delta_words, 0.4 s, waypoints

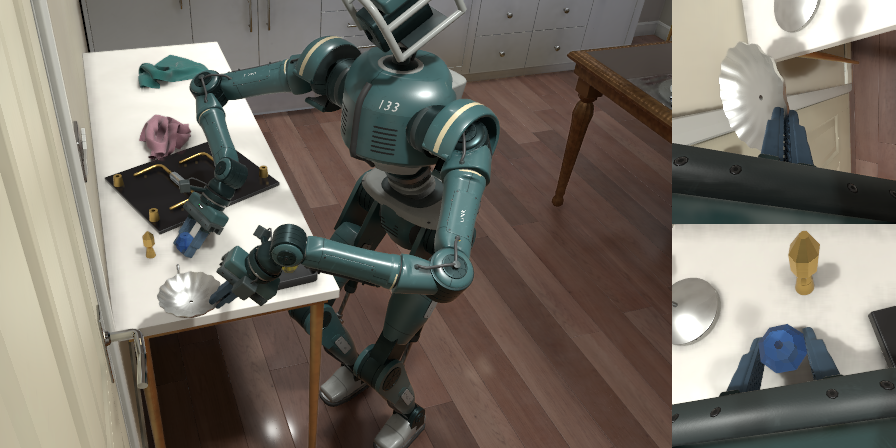R -314 1049 1282, -52 75 -41, -62 0 79, 42. L -189 940 989, -66 74 8, 74 67 -9, 4. Base. Camera 1066, 3 60 80, 100 -4 0

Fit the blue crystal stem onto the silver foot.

R up 7 near 1 tipaway 0 close 7 L up 1 tipaway 0 close 4
